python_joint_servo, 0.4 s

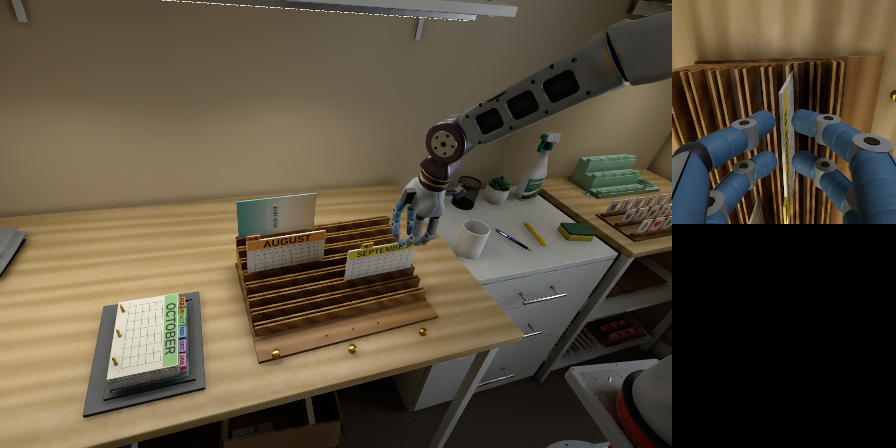R joints 50 24 110 -2 37 -149, 637 -421 957, 8 -14 -99, -18 97 -15, 12, tips 19 -14 147, 18 14 147, -18 14 146, -18 -14 147. Torso joints 387. Base. Camera 950 209 1458, -19 -79 -58, -98 16 10
arm.servo_j([0.871, 0.414, 1.928, -0.040, 0.639, -2.602])
arm.gripper.move(0.012)
arm.move_thumb(0.019, -0.014, 0.147)
arm.move_index(0.018, 0.014, 0.147)
arm.move_middle(-0.018, 0.014, 0.146)
arm.move_ring(-0.018, -0.014, 0.147)
torso.move(0.387)
base.move(0.000, 0.000, 0.000)

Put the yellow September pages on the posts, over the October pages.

arm.servo_j([0.873, 0.444, 1.943, -0.042, 0.593, -2.600])
arm.gripper.move(0.009)
arm.move_thumb(0.019, -0.012, 0.147)
arm.move_index(0.018, 0.012, 0.147)
arm.move_middle(-0.018, 0.013, 0.146)
arm.move_ring(-0.018, -0.012, 0.147)
